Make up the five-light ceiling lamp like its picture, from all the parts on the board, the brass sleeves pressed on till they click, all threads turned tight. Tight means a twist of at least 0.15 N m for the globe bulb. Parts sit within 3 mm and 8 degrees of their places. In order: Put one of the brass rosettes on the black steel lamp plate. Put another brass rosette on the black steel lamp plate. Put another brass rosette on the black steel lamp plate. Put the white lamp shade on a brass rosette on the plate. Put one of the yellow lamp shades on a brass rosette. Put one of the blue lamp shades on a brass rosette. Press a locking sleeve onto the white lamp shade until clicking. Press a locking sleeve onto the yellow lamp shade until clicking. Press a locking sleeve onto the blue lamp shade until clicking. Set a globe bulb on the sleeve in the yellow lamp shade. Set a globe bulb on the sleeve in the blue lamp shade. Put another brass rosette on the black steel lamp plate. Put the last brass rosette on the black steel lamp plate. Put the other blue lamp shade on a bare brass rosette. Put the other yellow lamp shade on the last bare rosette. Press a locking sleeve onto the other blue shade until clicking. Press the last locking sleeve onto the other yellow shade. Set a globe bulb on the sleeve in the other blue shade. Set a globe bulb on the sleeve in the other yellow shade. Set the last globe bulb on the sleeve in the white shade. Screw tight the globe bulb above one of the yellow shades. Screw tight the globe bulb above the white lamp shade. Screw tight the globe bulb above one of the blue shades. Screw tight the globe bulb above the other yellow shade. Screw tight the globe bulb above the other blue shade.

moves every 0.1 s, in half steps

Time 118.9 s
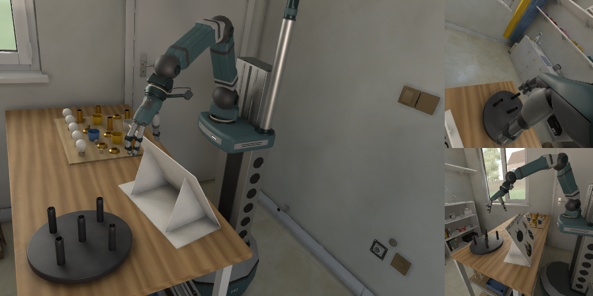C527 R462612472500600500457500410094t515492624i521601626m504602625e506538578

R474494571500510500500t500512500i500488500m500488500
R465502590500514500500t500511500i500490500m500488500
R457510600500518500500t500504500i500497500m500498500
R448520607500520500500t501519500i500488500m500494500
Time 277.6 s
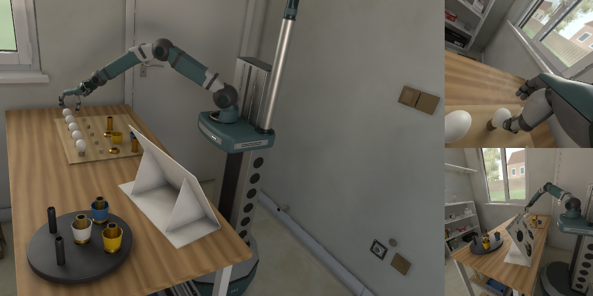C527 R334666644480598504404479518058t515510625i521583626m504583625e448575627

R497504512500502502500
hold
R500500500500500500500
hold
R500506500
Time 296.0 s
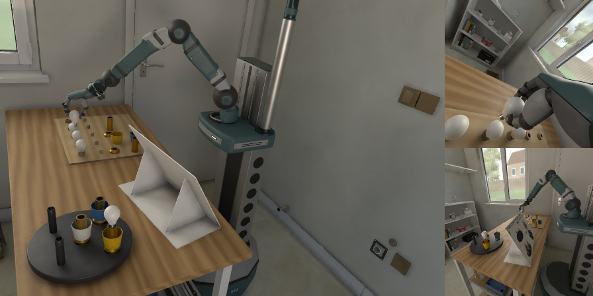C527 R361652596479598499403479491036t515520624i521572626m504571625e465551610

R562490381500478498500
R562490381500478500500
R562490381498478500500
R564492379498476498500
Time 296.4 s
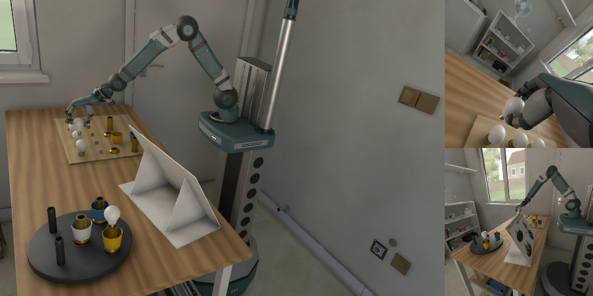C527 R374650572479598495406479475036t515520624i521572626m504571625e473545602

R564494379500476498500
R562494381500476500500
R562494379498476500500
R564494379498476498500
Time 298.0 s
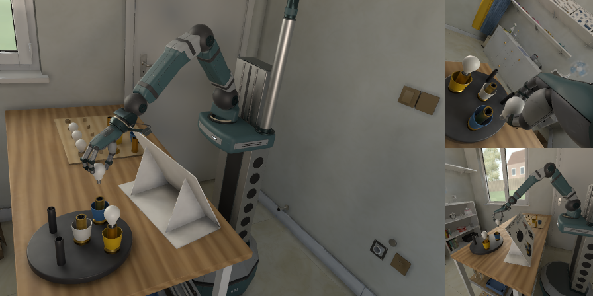C527 R425644479487598484441480422036t515520624i521572626m504571625e489548571

R527504451498492500500
R513506475
R507502490
hold
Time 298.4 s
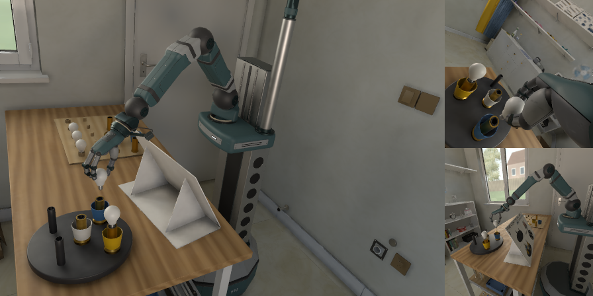C527 R428645475488598483443479420036t515520624i521572626m504571625e490550568

hold
hold
R498510498
R496522496
R494532496
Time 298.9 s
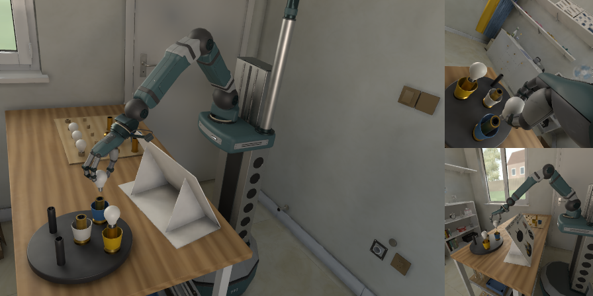C527 R427647474488598483443479420036t515520624i521572626m504571625e489551567

R496536498
R498534498
R500528500
R500524500
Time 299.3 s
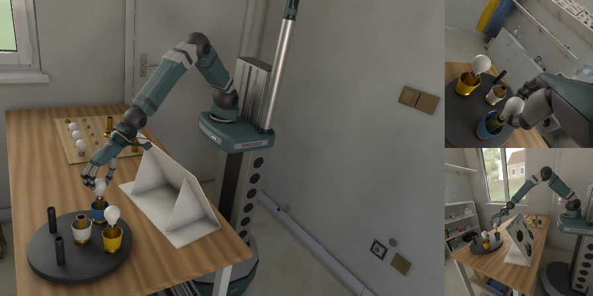C527 R427654474488598483443479420036t515520624i521572626m504571625e487555564

R500518502
R500510502
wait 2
Rt501507499i500496499m500499500
Rt500499500i500499500m500499500
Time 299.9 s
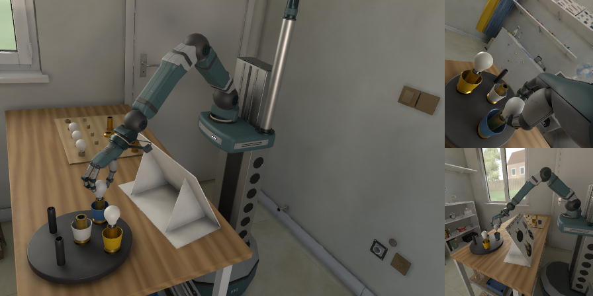C527 R427656474488598483443479421037t515519624i521571625m504571625e487555564

Rt500498500i500502500m500502500
Rt500496500i500504500m500504500
Rt500490500i500513500m500512500
R500500500t500492500i500513500m500512500
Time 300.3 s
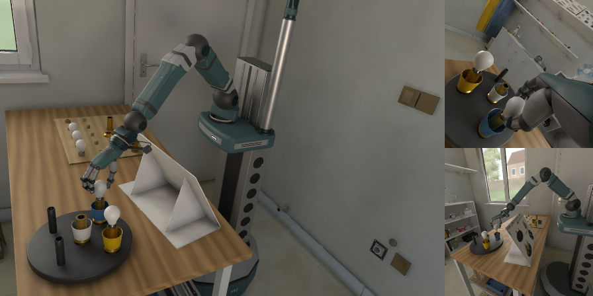C527 R427657474488598483443479421052t515512624i521579626m503578625e486556563

Rt500496500i500508500m500508500
hold
Ri500499500m501500500
hold
R500492500
R500482500
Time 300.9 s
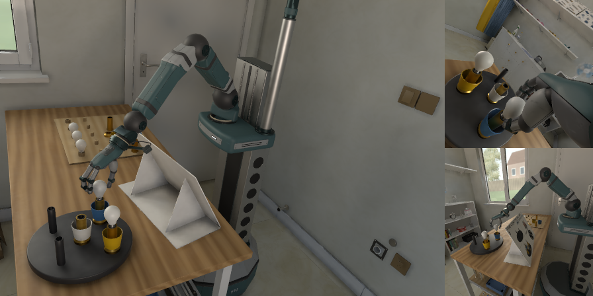C527 R427656474488598483443479421059t515510624i521584626m504583625e487555563

R500464500
R500442500
R500420500
R500406502
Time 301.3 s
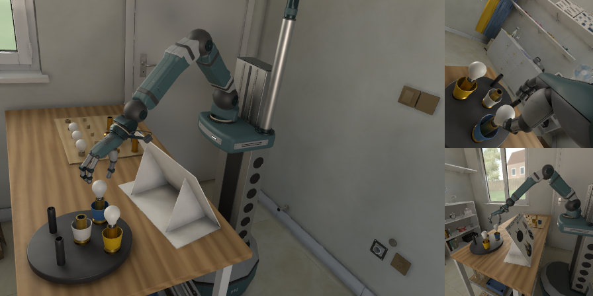C527 R427645474488598483443479421058t515510624i521584626m504583625e489551567

R507400510502500498500
R517402523506500494500
R532418542510500493500
R545440560517500489500
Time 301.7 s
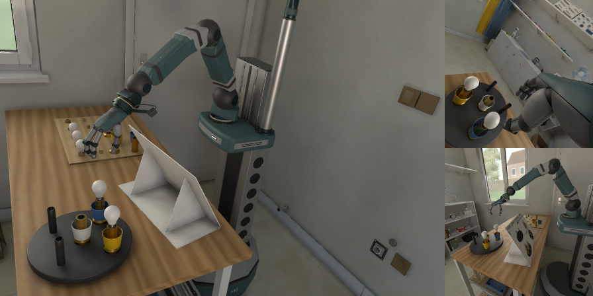C527 R431625479491599487442484420058t515510624i521584626m504583625e496542577

R554458573521500485500
R558470577521500485500
R558476575521500485500
R554478571521500485500
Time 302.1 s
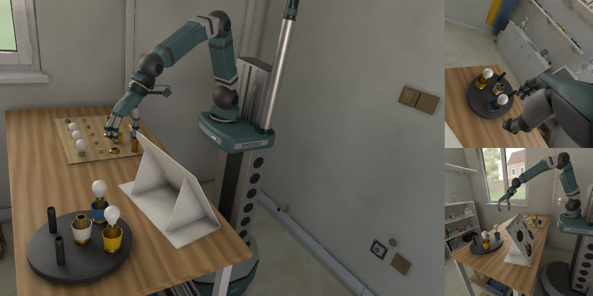C527 R443617495500600501442501419058t515510624i521584626m504583625e504535588

R543482558517500487500
R528488539512500493500
R515494521508500494500
R506498508
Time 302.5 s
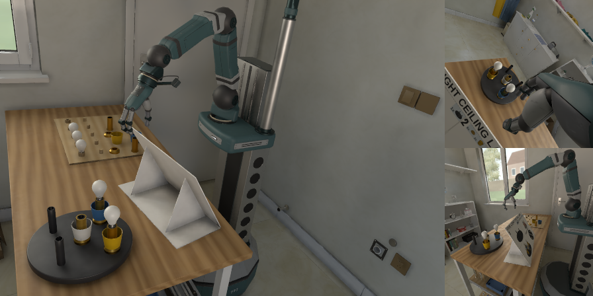C527 R450614505507599509442511419058t515510624i521584626m504583625e509532594

hold
hold
hold
B500500498
B499500494
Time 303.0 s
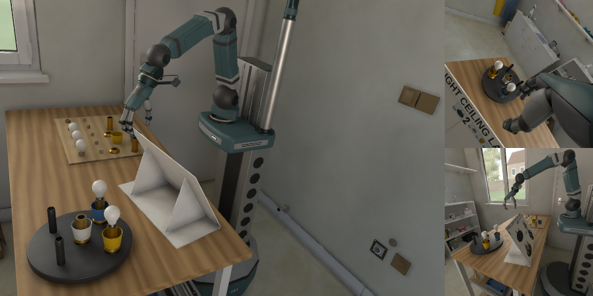C527 R450614505507599510442512419058t515510624i521584626m504583625e509532594

B497500486
B495500478
B493500471
B492500464
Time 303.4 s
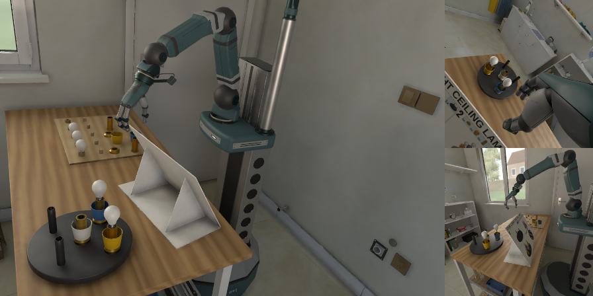C527 R445614511508599510437512423058t515510624i521584626m504583625e509532597

B490500458
R498500502 B489500451
B488501445
B487501439
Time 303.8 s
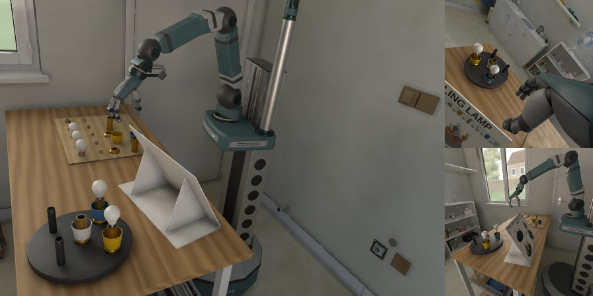C527 R434614528509599508427512433058t515510624i521584626m504583625e509532603

B485501435
B484501431
B483501427
R498500502 B482501422
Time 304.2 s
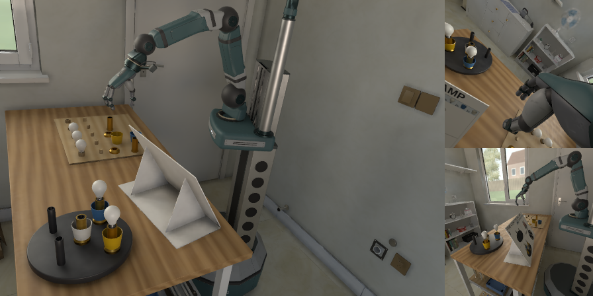C527 R423614553511599506415512449058t515510624i521584626m504583625e512532611

B482501419
B482501418
B481502416
B480502414
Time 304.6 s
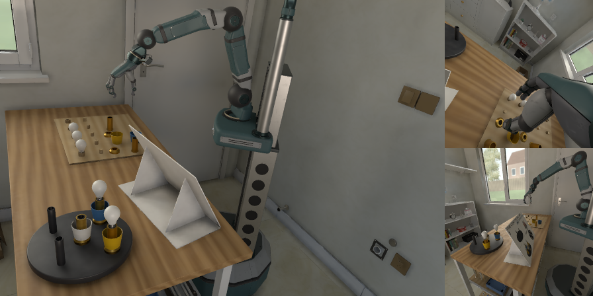C527 R417614586512599504405512471058t515510624i521584626m504583625e518532621

B480502414
B481502415
B481502417
B481502419
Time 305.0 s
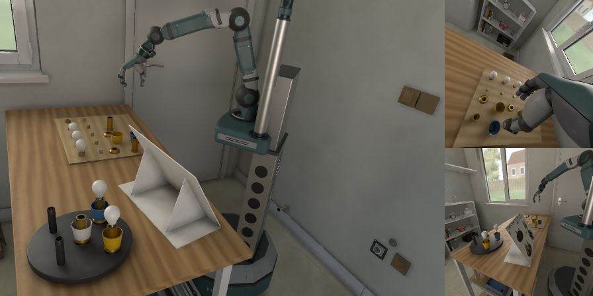C527 R419614621512599500401512496058t515510624i521584626m504583625e526532629

B482502421
B483502423
B483501426
B484501431
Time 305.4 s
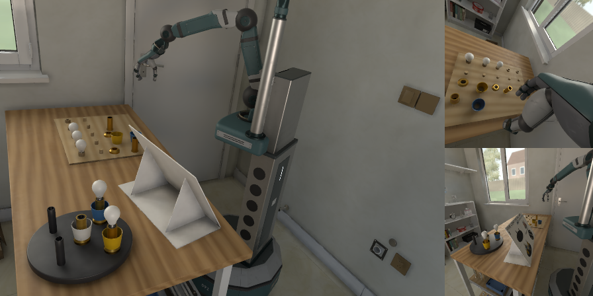C527 R429614651512599498403512519058t515510624i521584626m504583625e535532634

B485501435
R500500500 B487501439
B488501445
B489501452
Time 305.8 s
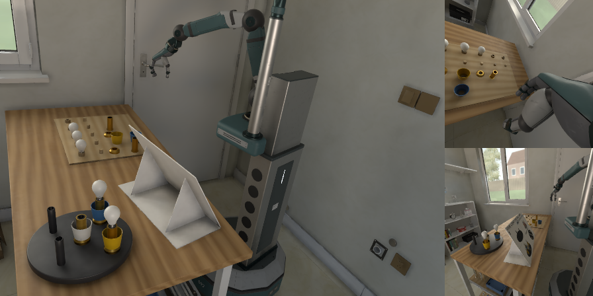C527 R442614672511599495408512537058t515510624i521584626m504583625e542532636

R500500500 B490501458
B492501465
R498500500 B494501471
B496501478
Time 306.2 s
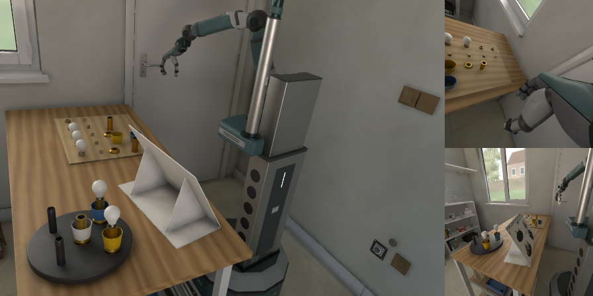C527 R451614684511599494412512547058t515510624i521584626m504583625e547532637

B497501485
R500500500 B498501493
B498501502
B494501512
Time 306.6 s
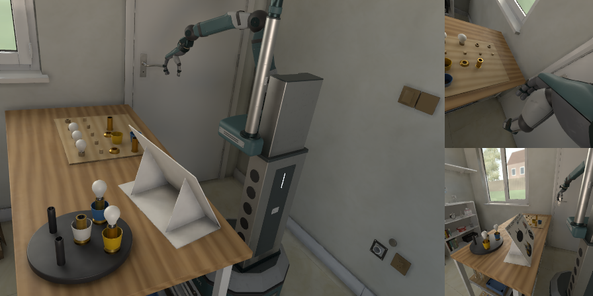C527 R453614686511599494414512549058t515510624i521584626m504583625e548532637

B488500525
R502498496 B482500539
R500498494 B477500550
B473499559
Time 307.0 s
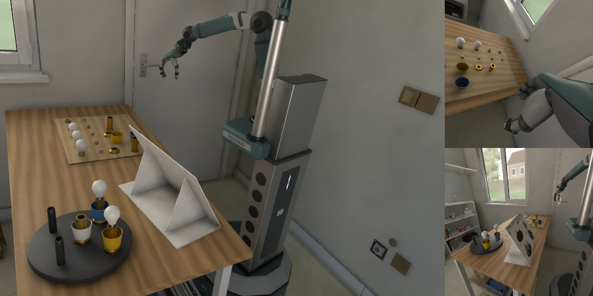C527 R452614668511599495410512541058t515510624i521584626m504583625e551532629

B469498570
B465498577
B462497581
R502498498 B461497585
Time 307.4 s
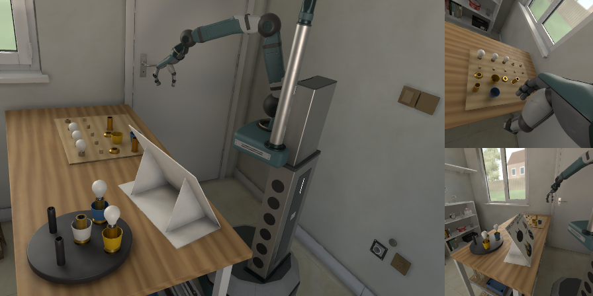C527 R453614631512599497403512521058t515510624i521584626m504583625e558532612

R500500498500498500500 B460497585
B461497583
B462496582
B464497577
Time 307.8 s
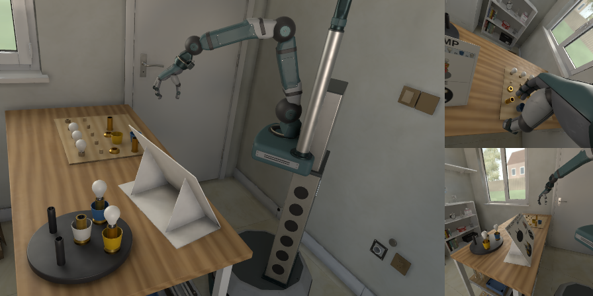C527 R463614587513599501401513497058t515510624i521584626m504583625e570532595

B467497568
R500500504 B470497561
B475498551
B480498539
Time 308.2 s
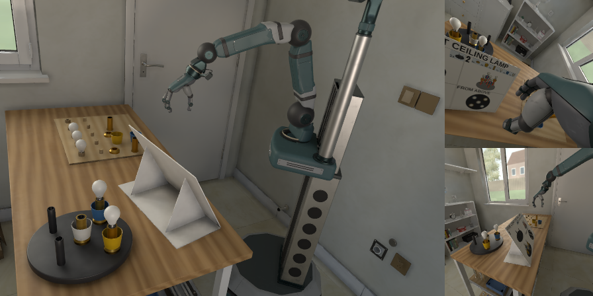C527 R479614557512599503403512479058t515510624i521584626m504583625e582532584

R498500502 B485498528
R498500502 B491499516
R498500502500502500500 B498499506
B505499508
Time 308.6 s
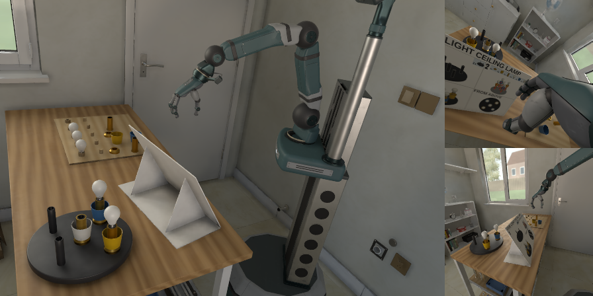C527 R485614549512599503404512474058t515510624i521584626m504583625e586532581

B513499519
B521499534
B529500547
R498502498500500500500 B536501559
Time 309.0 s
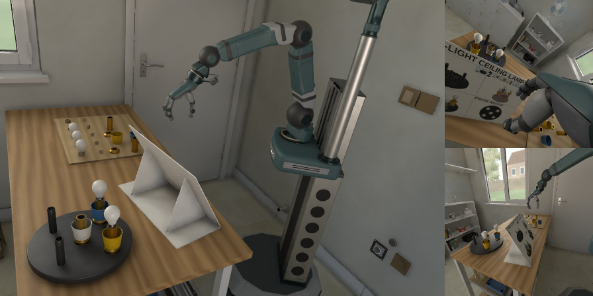C527 R480614539512599504407512466058t515510624i521584626m504583625e578532579

B541502567
R500500498 B545502574
B548503579
B551503583
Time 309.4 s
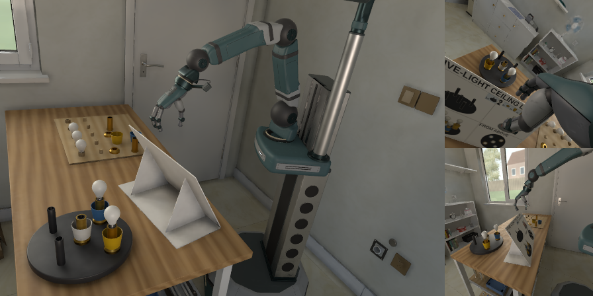C527 R473614511511599506415512448058t515510624i521584626m504583625e562532570

B551504582
B550504581
B547504577
B544503570
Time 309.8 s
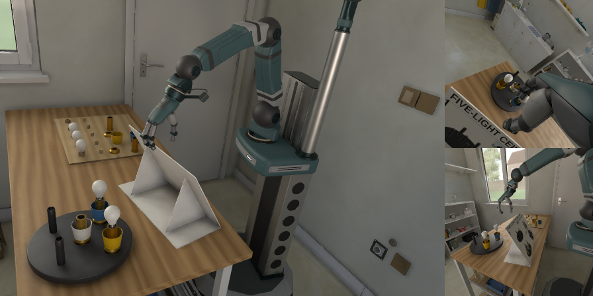C527 R473614479509599509430512430058t515510624i521584626m504583625e546532557

B540503562
B534502553
B526502542
R502500502 B518501528
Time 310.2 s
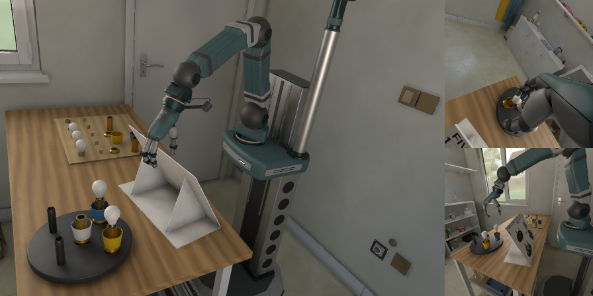C527 R477614457508599510442513420058t515510624i521584626m504583625e536532546

B511501515
R498498502
R498498502
hold
